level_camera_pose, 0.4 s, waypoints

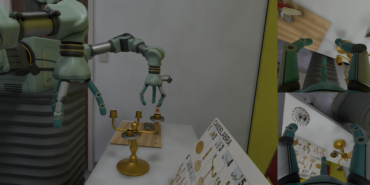R -170 156 536, 0 100 0, 10 0 99, 142, tips 0 -82 147, 71 41 147, -71 41 147. L 80 229 1034, -1 100 0, 76 0 -65, 69, tips 0 43 146, 37 -21 147, -37 -21 146. Base. Camera 464, 1 17 99, 100 -4 0
R458539384500600500510500599142t500500500i500500500m500500500 L520557508499600500576500435069t500500500i500500500m500500500 B500500500

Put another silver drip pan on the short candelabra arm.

L520561525499600500598501479070t500499500i500501500
